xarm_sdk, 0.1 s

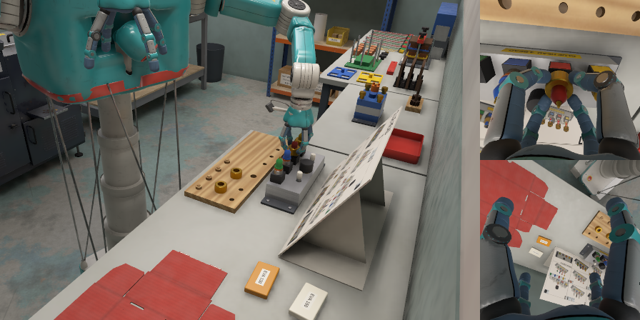R 416 -199 1242, 0 0 -100, 0 100 0, 126, tips 0 -73 123, 72 0 123, 0 72 123, -72 0 123. L 459 304 901, 0 0 -100, -92 40 0, 33, tips 0 23 123, 24 0 124, 0 -24 123, -23 0 123. Base. Camera 1009 -571 1434, -57 65 -50, 73 68 6
right.set_servo_cartesian([416.3, -199.1, 1241.6, 180.0, -0.1, -180.0])
right.set_gripper_position(850)
right.move_thumb(0.0, -72.5, 123.2)
right.move_index(72.4, 0.0, 123.3)
right.move_middle(0.0, 72.4, 123.3)
right.move_ring(-72.4, 0.0, 123.3)
left.set_servo_cartesian([458.6, 303.8, 901.4, -179.8, -0.1, -113.6])
left.set_gripper_position(225)
left.move_thumb(0.0, 23.2, 123.0)
left.move_index(23.8, 0.0, 123.8)
left.move_middle(0.0, -23.6, 123.3)
left.move_ring(-22.9, 0.0, 122.9)
base.move(0.0, 0.0, 0.0)

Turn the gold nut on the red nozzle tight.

left.set_servo_cartesian([458.5, 303.4, 901.5, -179.8, -0.1, -112.7])
left.set_gripper_position(249)
left.move_thumb(0.0, 24.5, 123.0)
left.move_index(25.2, 0.0, 123.3)
left.move_middle(0.0, -25.1, 123.4)
left.move_ring(-25.0, 0.0, 123.0)
base.move(-0.1, 0.0, 0.0)
